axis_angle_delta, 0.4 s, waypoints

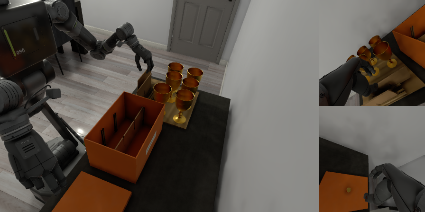R 579 -370 335, 0 0 -100, 94 -33 0, 52, tips 15 14 124, 24 80 125, 6 80 125, -10 40 66, -22 39 60. L 440 357 212, 9 0 -100, -99 -9 -9, 28, tips 15 -26 124, 24 -68 125, 7 -69 126, -10 -40 66, -21 -39 60. Base. Camera 887 -503 826, -27 69 -67, 90 43 9

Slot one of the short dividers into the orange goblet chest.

right position: 0.0 0.1 0.0; gripper: 5.2; thumb: 0.0 0.0 0.0; index: 0.0 -0.1 0.0; middle: 0.0 0.0 0.0; ring: 0.0 0.1 0.0; little: 0.1 0.0 0.0
left position: -4.0 11.2 -4.0; rotation: 0.47 0.88 0.03 0.7; gripper: 2.7; index: 0.0 0.0 0.0; middle: 0.0 0.0 0.0; ring: 0.0 0.0 0.0; little: 0.0 0.0 0.0
base: 0.0 0.0 0.0
